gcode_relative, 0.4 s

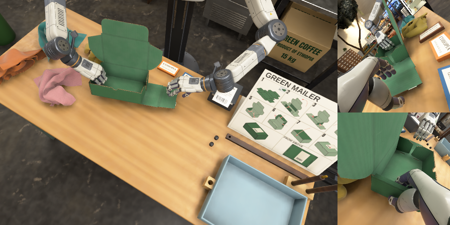R 544 -347 40, -5 -3 -100, 8 100 -3, 4, tips 16 43 123, 22 61 125, 4 62 124, -12 62 120, -27 65 109. L 577 24 60, 8 -38 -92, 12 92 -37, 58, tips 15 -10 124, 21 -83 126, 4 -83 125, -13 -84 122, -27 -82 111. Base. Camera 1080 -24 884, -43 2 -90, -10 99 7

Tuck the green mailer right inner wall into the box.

T1 G91 G1 X-1.1 Y0.2 Z1.5 A0.0 B0.0 C0.0 S0.0
T2 G91 G1 X0.0 Y0.0 Z0.0 A0.0 B0.0 C0.0 S58.0
